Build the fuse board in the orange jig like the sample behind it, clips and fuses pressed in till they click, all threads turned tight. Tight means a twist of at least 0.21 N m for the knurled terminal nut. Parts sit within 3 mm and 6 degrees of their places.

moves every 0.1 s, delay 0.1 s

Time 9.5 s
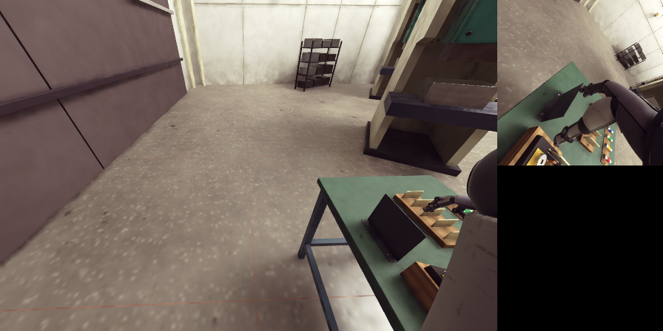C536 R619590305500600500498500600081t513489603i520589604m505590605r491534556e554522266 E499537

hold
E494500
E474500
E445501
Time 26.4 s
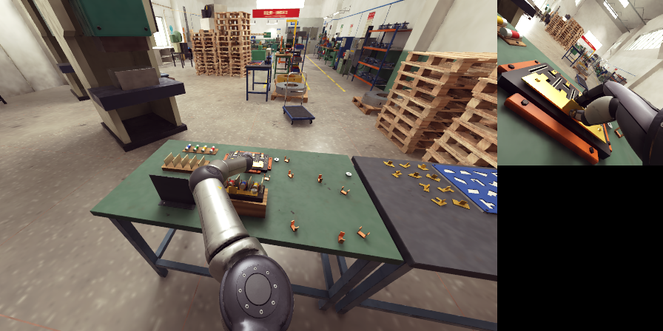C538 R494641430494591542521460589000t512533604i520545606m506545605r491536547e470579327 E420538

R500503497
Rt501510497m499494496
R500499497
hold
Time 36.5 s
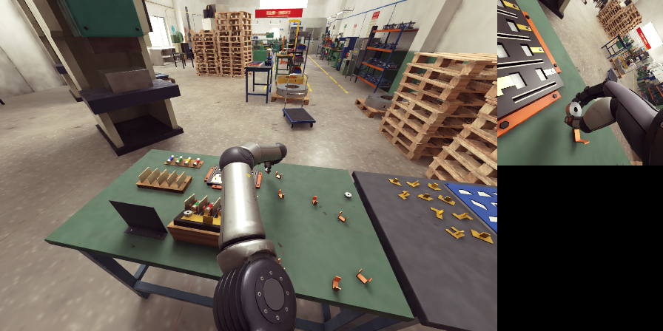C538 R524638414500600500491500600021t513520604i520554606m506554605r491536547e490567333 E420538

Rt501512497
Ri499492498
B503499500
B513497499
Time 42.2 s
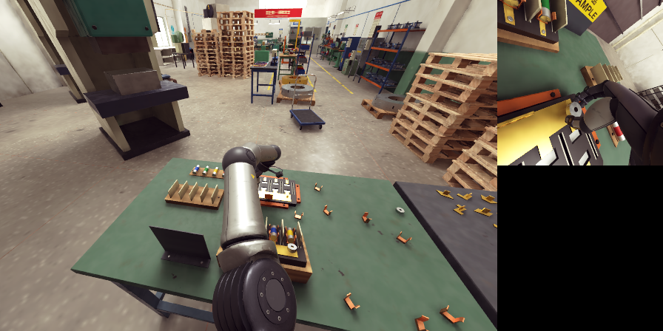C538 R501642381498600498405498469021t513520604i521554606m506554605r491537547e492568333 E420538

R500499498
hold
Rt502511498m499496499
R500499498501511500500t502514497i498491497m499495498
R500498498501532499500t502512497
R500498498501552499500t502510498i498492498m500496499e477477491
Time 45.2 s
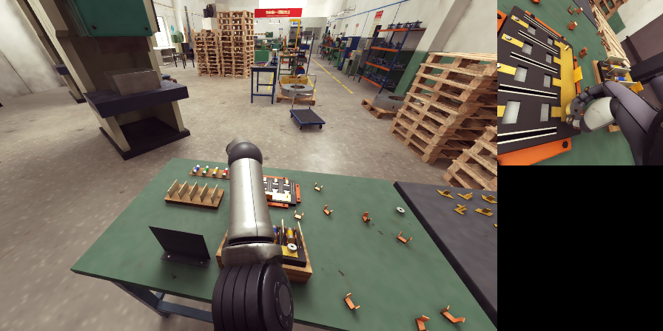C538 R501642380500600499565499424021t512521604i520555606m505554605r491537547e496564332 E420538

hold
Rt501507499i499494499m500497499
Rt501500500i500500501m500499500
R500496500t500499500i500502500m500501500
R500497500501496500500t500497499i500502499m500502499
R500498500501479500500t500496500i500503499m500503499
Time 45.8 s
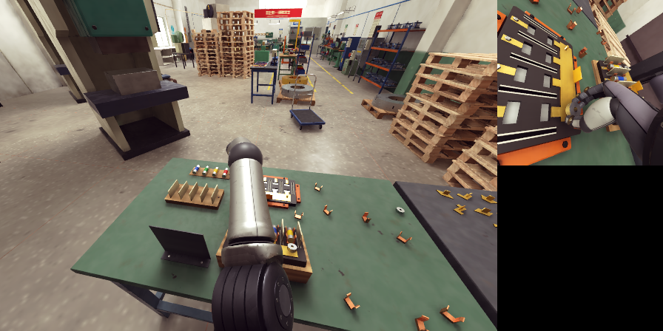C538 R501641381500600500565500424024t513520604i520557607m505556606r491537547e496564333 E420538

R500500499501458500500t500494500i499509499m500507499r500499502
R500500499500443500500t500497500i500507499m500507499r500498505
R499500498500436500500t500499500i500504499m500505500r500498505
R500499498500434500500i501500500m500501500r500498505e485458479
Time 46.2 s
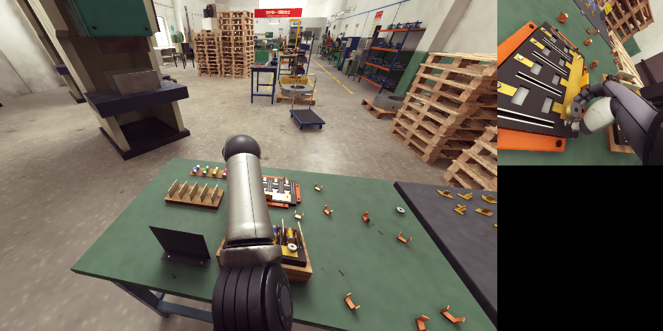C538 R501641381500600500588500452035t512515604i519564606m505563605r492535549e494556330 E420538

R500499498500433500500i500499500r500499504e479460476
R500499497500434499500r500500503e475465475
R500499497500436499500
R499499497500448500500r500500501
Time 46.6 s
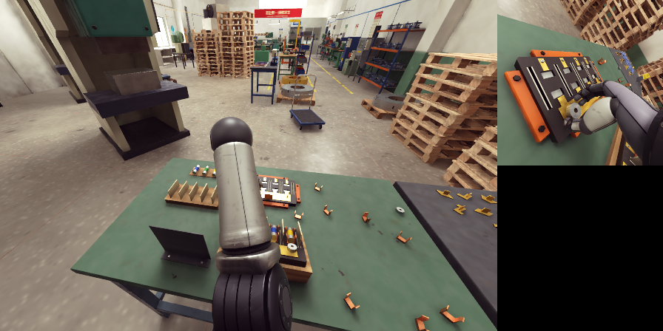C538 R501641381500600500597500526036t513515604i520564605m505564605r492534554e488543323 E420538

R499499498500462501500
R499500498500473501500e484496492
R499499499500478500500
R500499499500479500500e464509492
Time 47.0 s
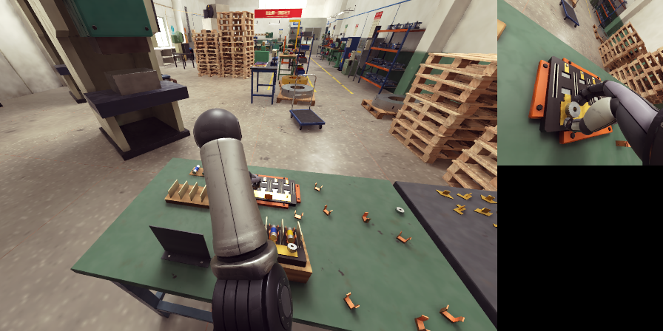C538 R501641381500600500571500570036t513515604i520564605m505564605r492534555e483538318 E420538

R500499498500479500500e441525488
R501500497499474500500e427543486
R499500498500466500500e439550491
R498499500500459501500e467541500
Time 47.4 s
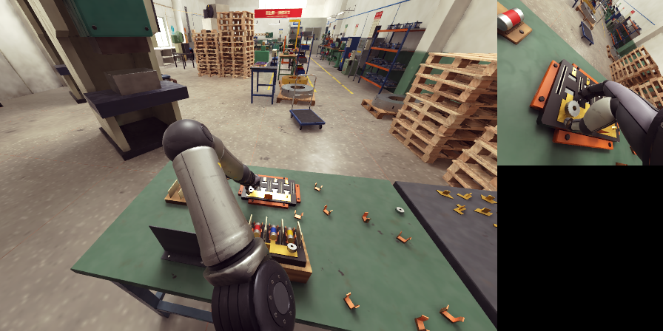C538 R502641380500600500551500586036t513515604i520564605m505564605r492534555e466544314 E420538

R499499501501450501500
R501498501501443501500e512521520
R501498500501437500500
R500498500501434501500
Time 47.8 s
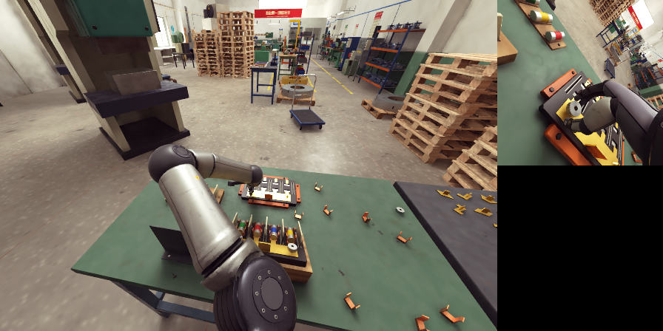C538 R502642381500600499501501600036t513515604i520564605m505564605r492534555e459556316 E420538

R500499499501433501500
R500499499500433501500
R500499498500434500500
R500499498500434500500e535524520
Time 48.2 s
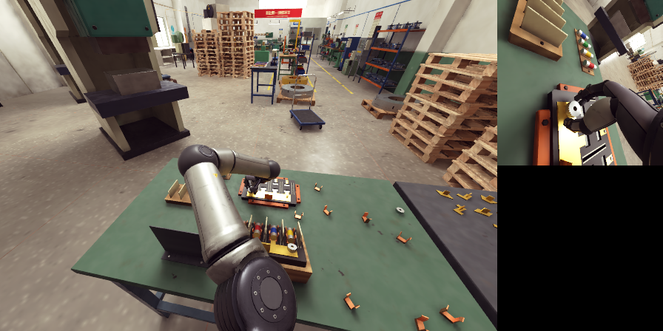C538 R501642381500600500432500573036t513515604i520564605m505564605r492534555e470561325 E420538

R500499499500434500500
R500499499500434501500
R500499499500434501500
R500499499500435501500
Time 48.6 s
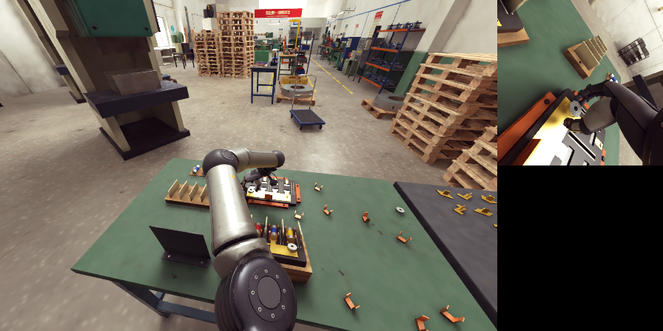C538 R502642381501600500400501506036t513515604i520564605m505564605r492534555e481568331 E420538

R500499500500451500500
R499498500500472500500
hold
hold
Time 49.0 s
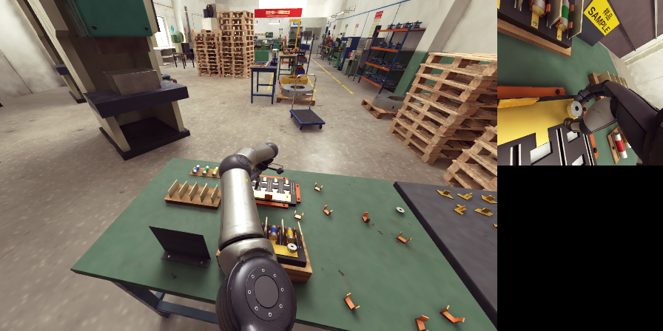C538 R502642381500600500415500448036t513515604i520564605m505564605r492534555e489574333 E420538

hold
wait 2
Rt500502500i500498500m500498500
Rt500505500i500495500m500496500
Rm500496500
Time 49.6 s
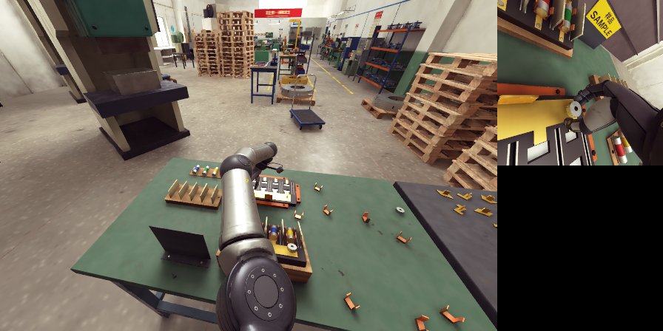C538 R501641381500600500416500446034t513516604i520562605m505563605r492534555e489574333 E420538

Rt500504500i500495500m500496500
Rt500503500i500495500m500496500
Rt500503500i500501500m500496500
Rt500504500i500501500m500501500
Rt500499500i500499500m501500500
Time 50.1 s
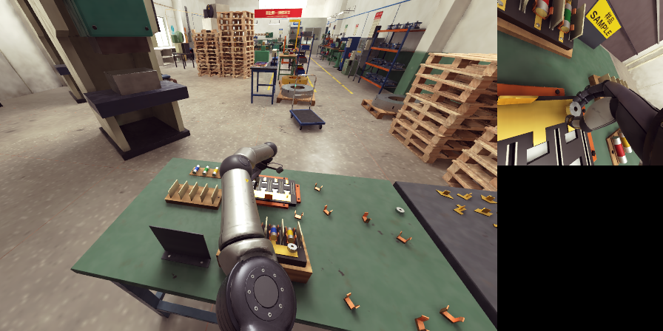C538 R501641381500600500416500446024t513521604i520559606m505558605r492534555e489574334 E420538

Rt500504499i500495499m500497499
Rt501509497i499492498m500494498r500500498
R500499499500501500500t501509498
R500500499500517500500i499494499r500500497e494498499
R500500498500538500500
R500499498500556500500t501508498r500500498
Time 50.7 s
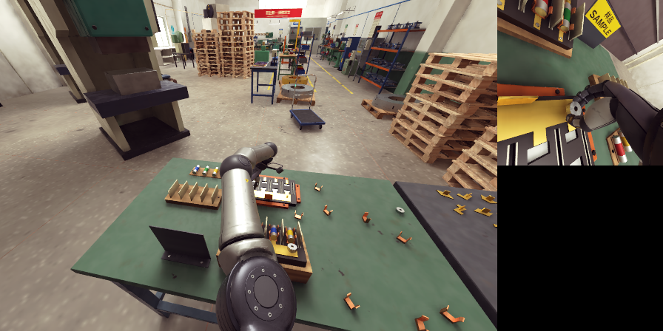C538 R501641381500600500414500450022t513523604i520558605m505557605r492534553e489574333 E420538

R500499498500564500500t501510498i499493499m500495499r500500498
R500499499500566500500t502512497i499493498m500494498r500500498e469478488
R500499499500567500500r500500498
R500499499500567499500r500501498
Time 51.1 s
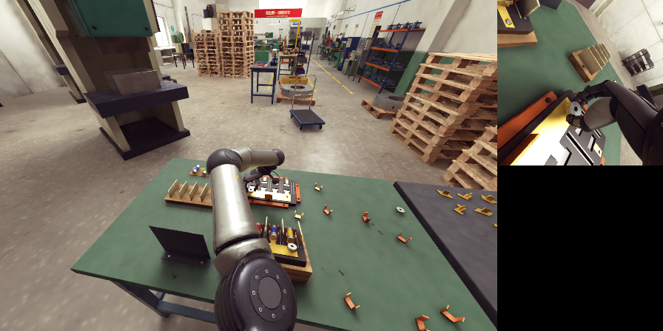C538 R501641381499600500401500514021t512523604i520557605m506557605r492534551e481567331 E420538

R500499498500567500500t502513496r500501498
R500499498500566500500t501513496e463482476
R500499498500566500500
R500500498500567500500m499495499r500501499
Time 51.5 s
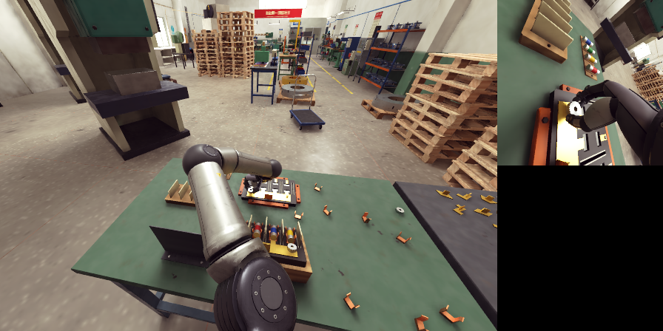C538 R501642381500600500439500579021t513523604i520557605m506557604r492535548e469560324 E420538

R500499498500567500500t501509498i499495499m499497499
R500500498500563500500r500501499
R501500498499558499500
R501500499500552499500t502510498i499494499m500495499
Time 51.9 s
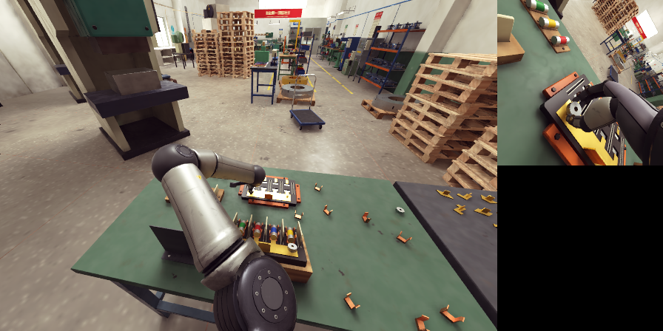C538 R501641381499600500510500600021t512523604i520557605m505557605r492536547e459555315 E420538

R501499500501543499500t502511497i499492498m500494498e563450510
R501498501502534499500t501511497m500493498e567461514
R501499500501529500500t501511497m500494498e554479513
R500499499499527500500t501509498i499495499m500497499
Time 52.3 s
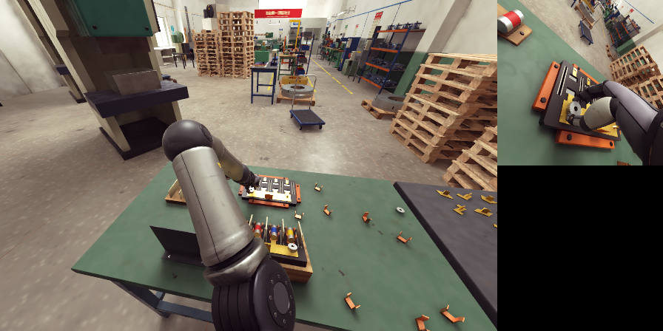C538 R501642381499600501559500581021t513523604i521557605m505557605r492536547e472540316 E420538

R500499499499530500500t501511497m500497499
R500499499499542500500e517510514
R500499499500554500500t501509498m500497499
R500500499499563500500t502510498
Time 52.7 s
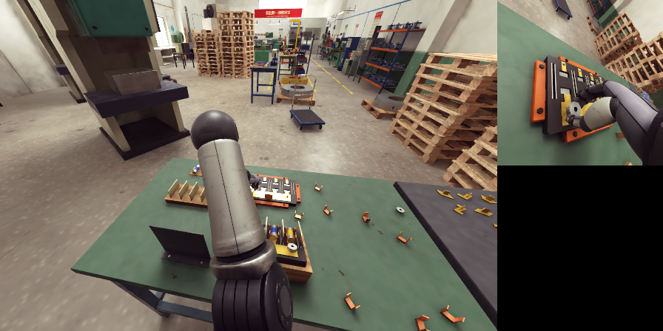C538 R501641381499600501583500555021t512522604i521556605m505557605r492536547e483539319 E420538

R500500499499566500500t502511497m500496499
R500500499499567500500t503513497i498494499m500495499
R500499499499567500500t503514496i498494498e526545523
R500499499500566500500e533549523
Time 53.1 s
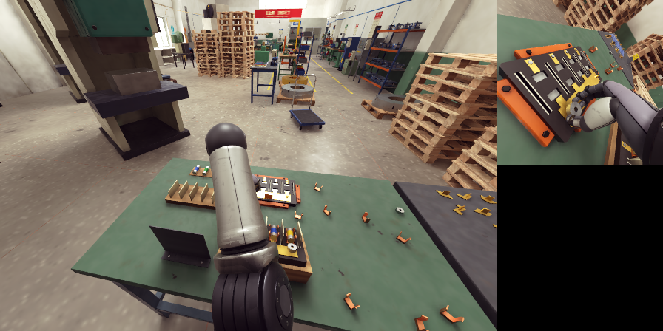C538 R501642381500600501599500485021t512523604i520556605m505557605r492536547e486549326 E420538

R501499499500560500500i499493498m500494498
R502499499500541500500t502512497i499492498
hold
R501499498500507500500
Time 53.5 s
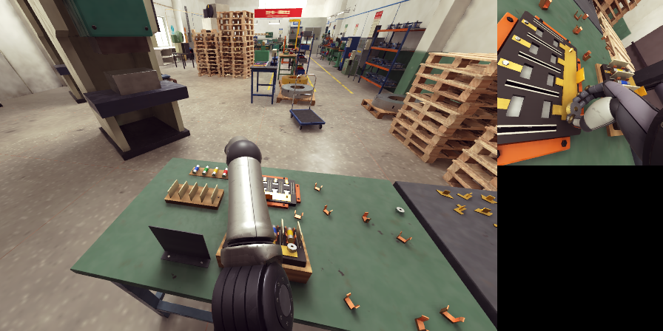C538 R501642381500600500567501426021t512523604i520557605m505557605r492536547e495563332 E420538

Rt502512497
Rt502508498i499495499m500496499
Rt502509498m500497499
hold
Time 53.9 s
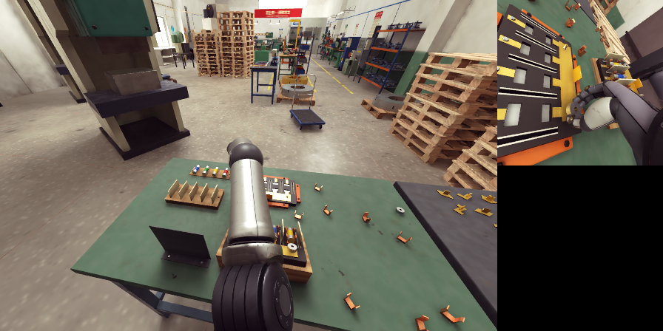C538 R501642381500600500562500422022t512522604i520557605m505557605r492536547e496564333 E420538

hold
hold
R501500499
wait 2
R501499499
Rt501504499i500498499m500499499
R501498499t500499500i500501500m500501500
R500498499500497500500t500498500i500502500m500502500
R500499498500479500500t500497500i500503500m500503500
R499500498500459500500t501497500i500504500m500504500
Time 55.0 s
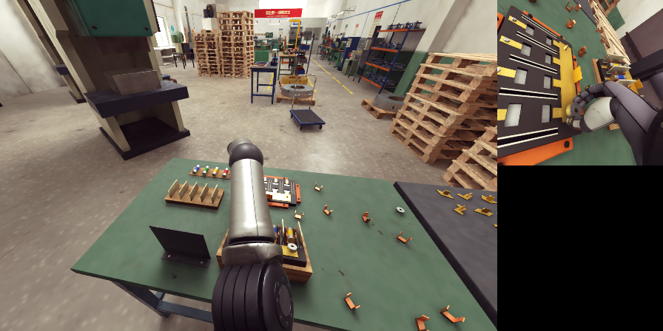C538 R501641381500600500564500423025t511520604i520558605m505558605r492536547e496564333 E420538

R499500498500443500500t501496500i500505500m500504500r500499503
R499499498500436500500r500499504
R500498498500434500500r500499504e485457480
R500498498500434500500r500499505e479459477
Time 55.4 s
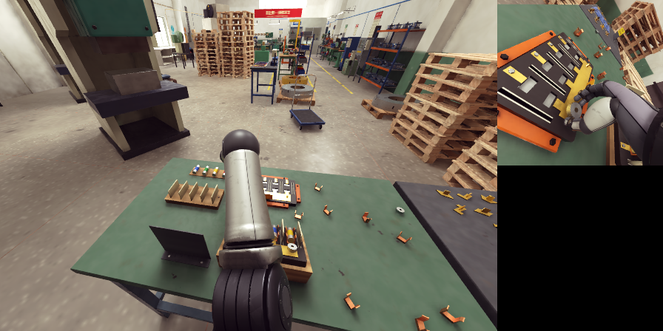C538 R501642381500600500597500475034t512516604i520563605m505563605r492535550e493553329 E420538

R500499498500434500500r500499504e475464476
R500499497501437499500r500499503
R499499497500448500500r500500502
R499499497500461500500
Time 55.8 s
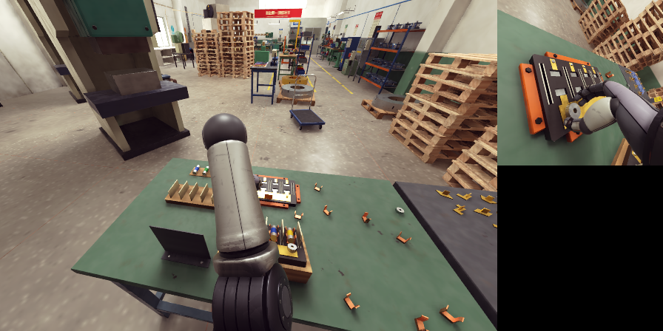C538 R502642381501600501588499547035t512516604i520563605m505563605r492534555e486541322 E420538

R499500499500471501500
R500500499500475500500
R500499499500476500500e462509491
R501499498500478500500
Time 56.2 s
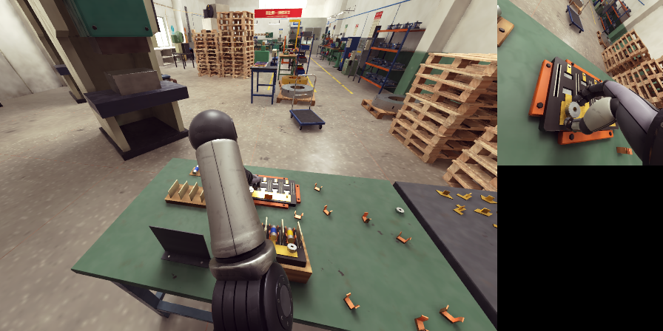C538 R501642381500600500566500575035t512516604i520563605m505563605r492534555e481538318 E420538

R500499498500479500500
R498500497499480500500
R497500499500481501500
R499500499500481501500
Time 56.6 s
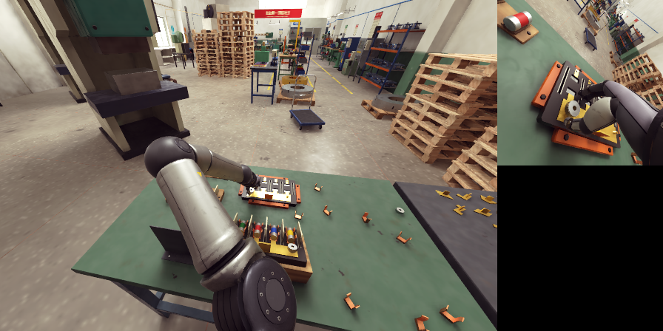C538 R502642380501600500546500589035t512516604i520563605m505563605r492534555e460549313 E420538

R501499500500481501500
R500499500501481500500
R500499499500473500500
R500500499500459500500
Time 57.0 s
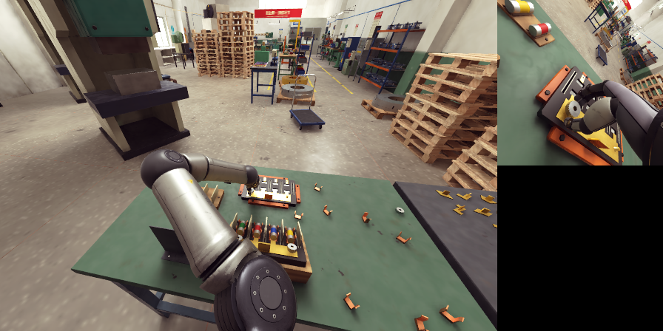C538 R501642381500600500525500597035t512516604i520563605m505563605r492534555e455557313 E420538

R501499499500446500500
R501499500501438500500
R501498500501435501500
R501499499501434501500
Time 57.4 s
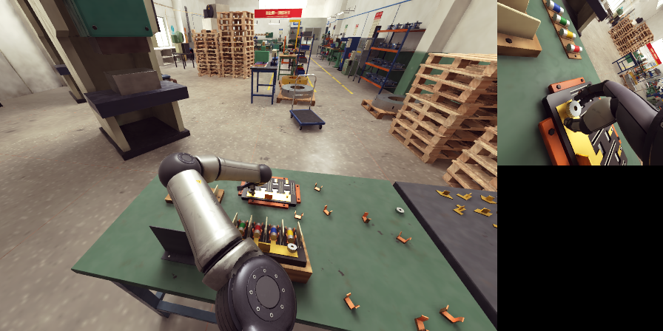C538 R502642381501600500466500594035t512516604i520563605m505563605r492534555e459563319 E420538

R501499499500433501500
R501499499500434500500
R500499499500434500500e537522519
R500499499500434500500
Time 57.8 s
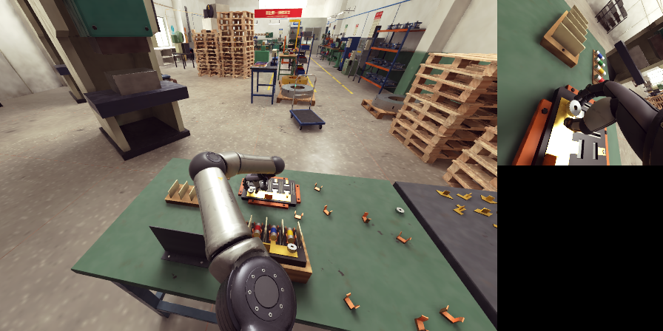C538 R502642381500600500411500545035t512516604i520563605m505563605r492534555e472568328 E420538

R499499499500434501500
R499499499500435501500
R500498499500446501500e531509507
R500498499500466500500
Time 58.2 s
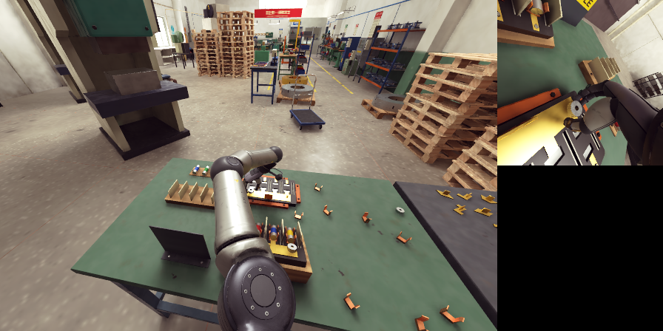C538 R502642381500600500404500471035t512516604i520563605m505563605r492534555e483575332 E420538

hold
hold
hold
hold
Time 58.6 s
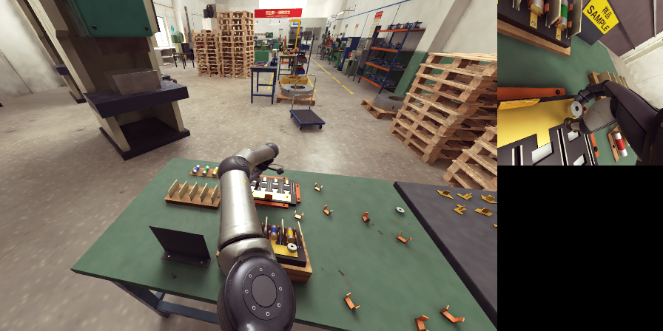C538 R502642381500600500412500452035t512516604i520563605m505563605r492534555e488575333 E420538

hold
hold
R498499499
hold
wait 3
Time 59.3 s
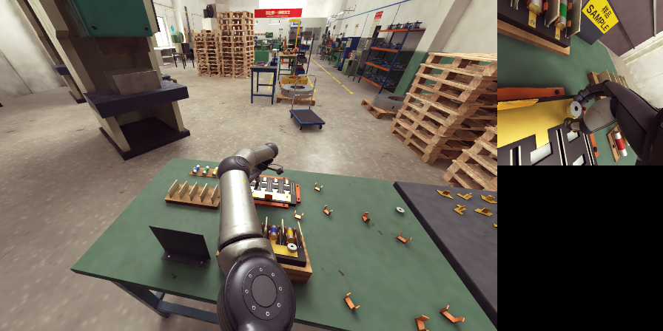C538 R501642381500600500412500452035t512516604i520563605m505563605r492534555e488575333 E420538

Rt500505500i500495500m500495500
hold
Ri500495500m500495500
Rt500504500i500495500m500498500
Rt500504500i500495500m500501500
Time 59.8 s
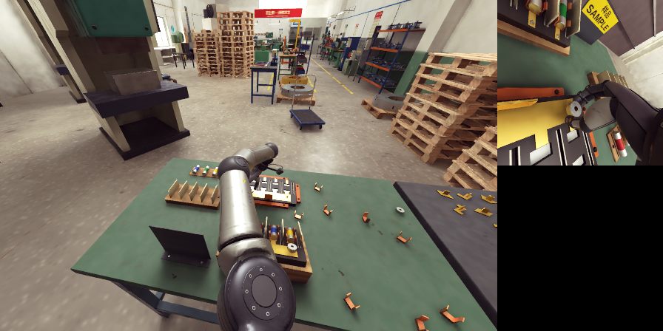C538 R501642381500600500412500452025t513521604i520558605m505559605r492534555e488575333 E420538

Rt500504500i500501500m500501500
Rt500502499i499498499m500497499
Rt501507498i499495499m500494499r500500498
Rt501512497i499491498m500492498
Rt501512497r500500497
R500500499500511500500t501513497i499491498m500493498
R500500499500532500500i499492498r500500498
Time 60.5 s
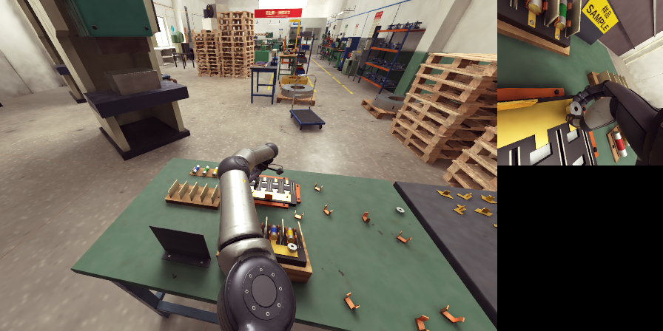C538 R501642381500600500412500452021t513523604i520557605m505557605r492534553e488575333 E420538

R500500499501551500500r500500498
R500499499501562500500r500500498
R500499499500566500500e469478488
R500499499500567500500t502513496r500500498
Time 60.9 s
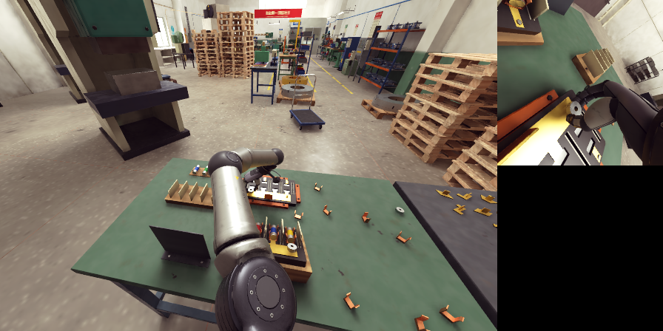C538 R501642381500600500400500506021t512523604i520556605m505557605r492534551e482570332 E420538

R500500499500567500500
R500499499500567500500e464480479
R500500499500566500500r500501498
R500500499500566500500
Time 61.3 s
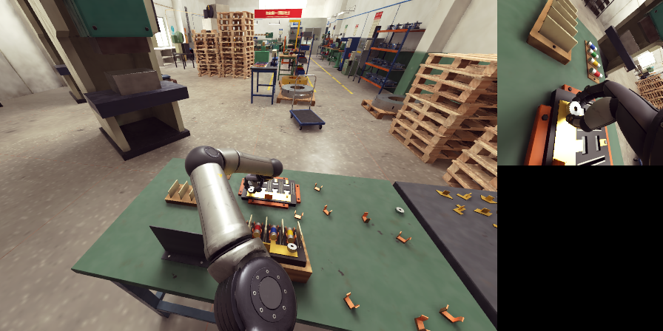C538 R501642381500600500432500574021t512523604i520556605m505557605r492534549e471563326 E420538

R500500499500567500500
R500500499500567500500
R500499499500559500500r500501499
R500499499500545500500t502511497i499494498m500496498
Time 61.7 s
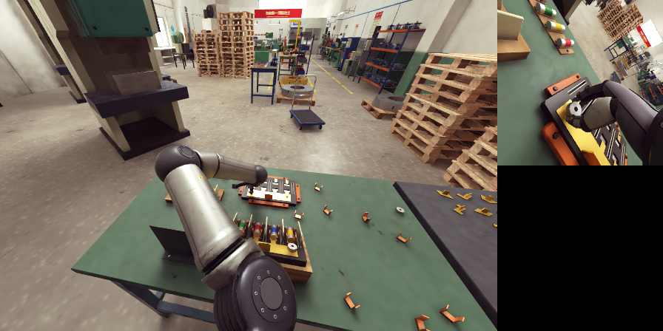C538 R501642381500600500502500600021t512523604i520556605m505556605r492535547e460557318 E420538

R501499499500533500500t503513496m500495498
R501499499500525499500t502509498i499495499m500496499
R501499498500523499500t502509498
R501499499500522499500
